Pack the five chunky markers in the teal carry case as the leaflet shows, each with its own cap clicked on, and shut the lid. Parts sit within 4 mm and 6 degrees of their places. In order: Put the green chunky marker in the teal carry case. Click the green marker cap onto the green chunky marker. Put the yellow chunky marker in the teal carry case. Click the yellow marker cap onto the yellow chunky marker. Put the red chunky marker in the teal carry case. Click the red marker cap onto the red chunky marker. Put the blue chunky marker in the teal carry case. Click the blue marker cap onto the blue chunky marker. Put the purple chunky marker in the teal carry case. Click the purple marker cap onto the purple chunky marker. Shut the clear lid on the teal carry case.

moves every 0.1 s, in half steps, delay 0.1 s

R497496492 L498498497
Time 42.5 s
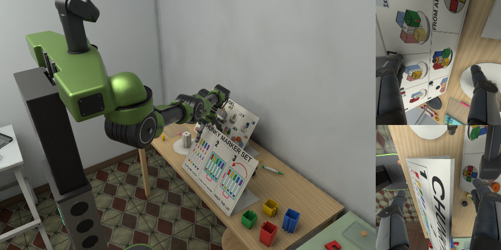C534 R520742582500600500583500555126t500425646i512574647m488574647e495661518 L527761622540588526427548451126t500575645i512426647m488426647e445698568

R497492492 L499494498
R497480492e502482499 L499482498e505480504
R496466493e502470499 L499466498e505462504
R496446493e500462496 L500446496e504448502
R495432492e502444499 L500432496e504440502
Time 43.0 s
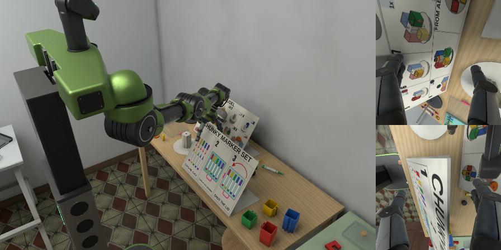C534 R520739582500600500583500555126t500425646i512574647m488574647e495660518 L527758622540588526427548451126t500575645i512426647m488426647e445697568

R496428490e503438501 L500428496e504436502
R496428490e504430502 L498430497e505434504
R496432490e504430502 L498434497e505434504
R496432490e503430501 L499434498e505432504
R496434490e503432501 L499436498e505432504
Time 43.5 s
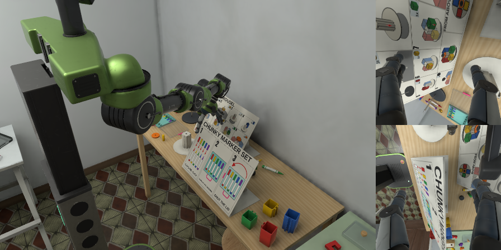C534 R520726582500600499583501555126t500425646i512574647m488574647e494649518 L527745622540588526427548451126t500575645i512426647m488426647e445685568

R496432490e503432501 L499434498e505432504
R495434492e503432501 L498434497e505432504
R495440492e501440497 L500440496e505432504
R495452492e503440501 L500454496e507438503
Re503456501 Le507456503
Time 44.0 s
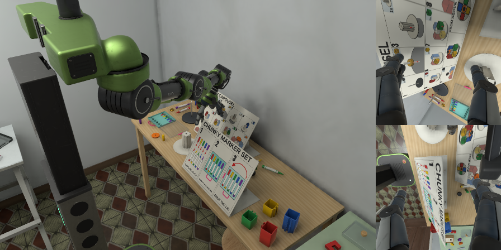C534 R520714582500600500583500555126t500425646i512574647m488574647e494636518 L527733622540588526427548451126t500575645i512426647m488426647e445673568

hold
hold
R498494494
hold
hold
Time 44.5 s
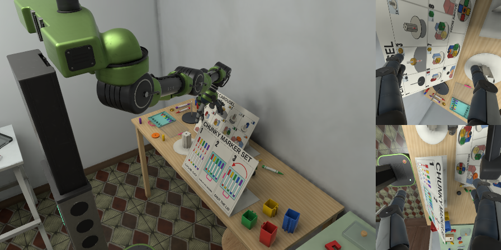C534 R520712582500600500583500555126t500425646i512574647m488574647e494631518 L527731622540588526427548451126t500575645i512426647m488426647e445668568

L498496497
R498496494502502499500t500504500i500496500m500496500e500508493 L495494496502502499500t500496500i500504500m500504500
R515504505512508492500t500512500i500488500m500488500 L487486491506516501500t500488500i500512500m500512500
R533512507519514488500 L475474487510532505500t500488500i500512500m500512500
R560522471509522492500t500511499i500490499m500490499 L464460480515550509500t500489500i500511500m500511500
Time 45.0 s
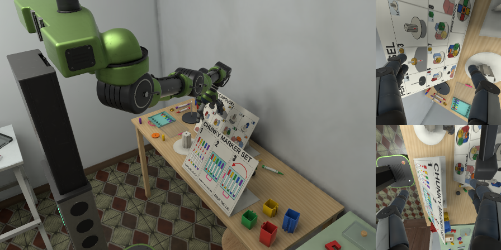C534 R520712583501600501584499554120t500430646i512568647m488568647e494632518 L526730622541588526426548453121t500570646i512432647m488432647e444669567

R585530425496528500500t500511499i500490499m500490499 L454450477519564511500t500489500i500511500m500511500
R611540391490538504500t500511500i500489500m500489500 L448444474523572514500t500489500i500511500m500511500
R628548380494544502500t500512500i500488500m500488500 L448444474523574514500t500489500i500511500m500511500
R634552376498550497500t500513500i500487500m500487500 L451448475522568512500t500489500i500511500m500511500
R632554373500552493500t500512500i500488500m500488500 L457454478519562511500t500489500i500511500m500511500
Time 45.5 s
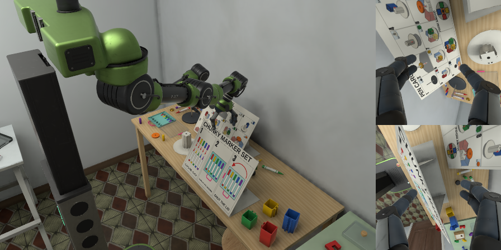C534 R540720569503600501594497534081t500450645i512549647m488549647e502640509 L517721618544588519411546498082t500550646i512451647m488451647e437676562

R625554365500554493500t500512500i500488500m500488500 L462462482515550509500t500489500i500511500m500511500
R620556357500556493500t500501500i500488500m500488500 L471470485513540509500t500489500i500512500m500512500
R614554351500556493500t500497500i500488500m500488500 L482480490t500488500i500512500m500512500
R606554347500556493500t500504500i500499500m500499500 L491488494504514502500i500507500m500507500
R597552340500556493500t500510500i500501500m500501500 Lt500491498i500507499m500507499
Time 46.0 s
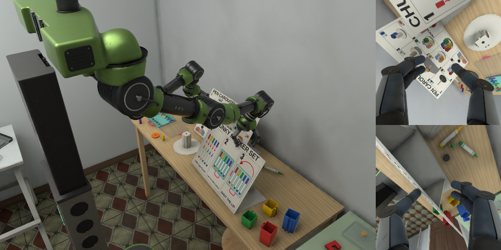C534 R564730543507600499600493497058t500456645i512531647m488531647e512650492 L511714615544589514412540528048t500533646i512468647m488468647e431681558

R587550335500558493500t500511499i500500499m500500499 Lt500496500i500504500m500504500
R575550328498558494500t500509499 Lt500492498i500506499m500506499
R563548324498558494500t500507499i500496499m500496499 Lt500484495i500513497m500513497
R555552318498560494500t500509499 Lt500501500i500501500m500501500
R543558314500562496500t500508499 Lt500506502
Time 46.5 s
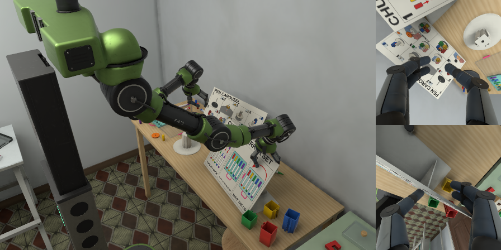C534 R581738512509599495592490461054t500461645i512530646m488534645e516661473 L511714615545588513413540529022t500518643i512479645m488479645e431681557

R536568307500566493500
R526576299500570493500
R514584294500574488500
R503578296499576487500
R491566307499576484500
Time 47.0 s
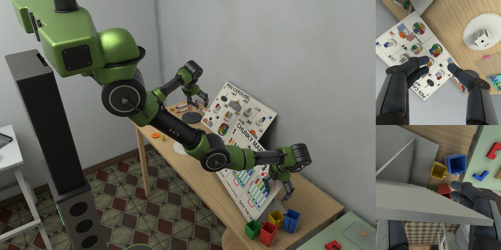C534 R586748475505600492570491429051t500462645i512530645m488530645e515668454 L511715615545589513413540529035t500527645i512474646m488474646e431681558

R467552307499574491500t500507499i500497500m500498500
R497496533500488500500t500508500i500496500m500496500
Rt500507500i500495500m500495500 L499498498
Rt500506500i500494500m500494500
Rt500507499i500493499m500493499
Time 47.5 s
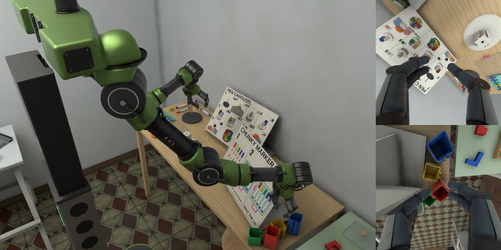C534 R587750465507599491560489421033t500475644i512525645m488525645e509674446 L511714614545589513413539529035t500527645i512474646m488474646e431681557

Rt500508498i500493499m500493499
Rt500495502i500504501m500504501
hold
hold
hold
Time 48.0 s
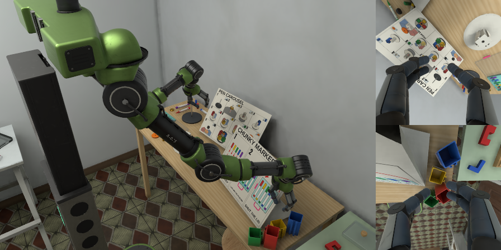C534 R587749469507599491563489423033t500474645i512524646m488525646e510673448 L511714614545589513413539529035t500527645i512474646m488474646e431681557

hold
R498498501
L497500499
hold
hold
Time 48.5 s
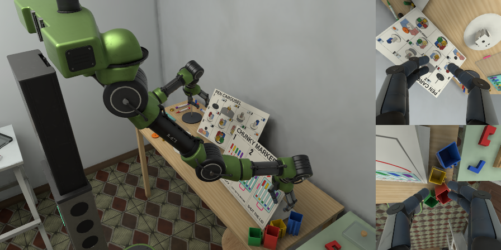C534 R588749469507599491563489423035t500473646i512526646m488526646e510673448 L512714615545589513413539529035t500527645i512474646m488474646e431681557

hold
hold
hold
hold
hold
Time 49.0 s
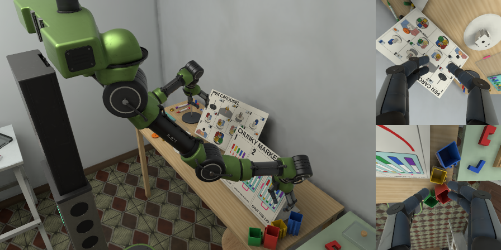C534 R587749469507599491563489423035t500473646i512526646m488526646e510673448 L512714614545589513413539529035t500527645i512474646m488474646e431681557

hold
hold
hold
hold
hold
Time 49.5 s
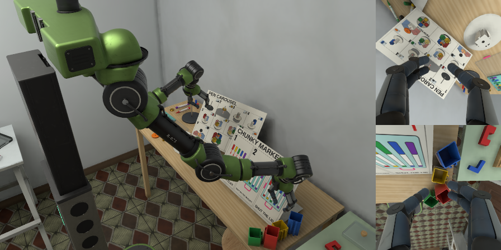C534 R587749469507599491563489423035t500473646i512526646m488526646e510673448 L511714614545589513413539529035t500527645i512474646m488474646e431681557

hold
hold
hold
hold
hold
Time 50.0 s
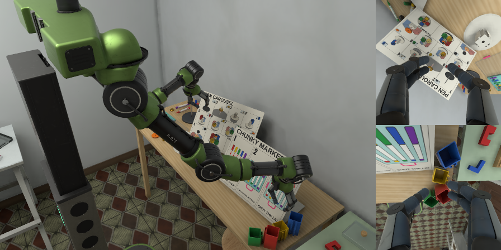C534 R587749469507599491563489423035t500473646i512526646m488526646e510673448 L512714614545589513413539529035t500527645i512474646m488474646e431681557

hold
hold
hold
hold
hold
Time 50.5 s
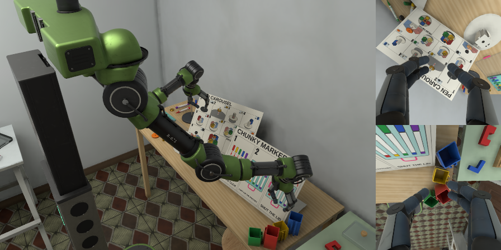C534 R587749469507599491563489423035t500473646i512526646m488526646e510673448 L512714614545589513413539529035t500527645i512474646m488474646e431681557

hold
hold
hold
hold
hold
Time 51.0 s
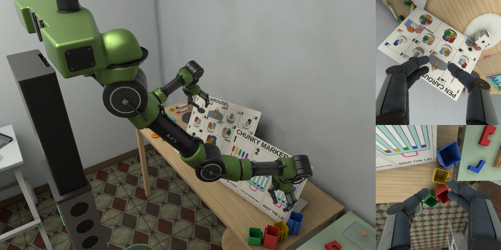C534 R587749469507599491563489423035t500473646i512526646m488526646e510673448 L512714614545589513413539529035t500527645i512474646m488474646e431681557

hold
hold
hold
hold
hold
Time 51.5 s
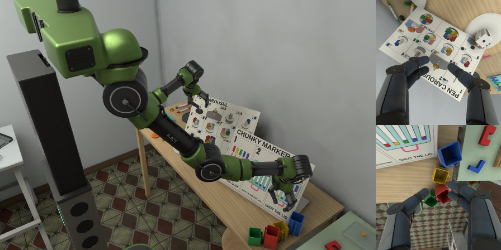C534 R587749469507599491563489423035t500473646i512526646m488526646e510673448 L512714614545589513413539529035t500527645i512474646m488474646e431681557

hold
hold
hold
hold
hold
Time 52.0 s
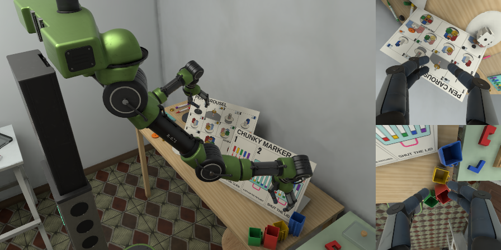C534 R587749469507599491563489423035t500473646i512526646m488526646e510673448 L512714614545589513413539529035t500527645i512474646m488474646e431681557

hold
hold
hold
hold
hold
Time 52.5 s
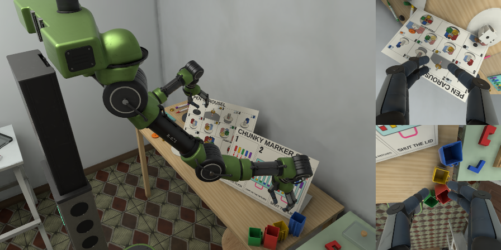C534 R587749469507599491563489423035t500473646i512526646m488526646e510673448 L512714614545589513413539529035t500527645i512474646m488474646e431681557

hold
hold
hold
hold
hold
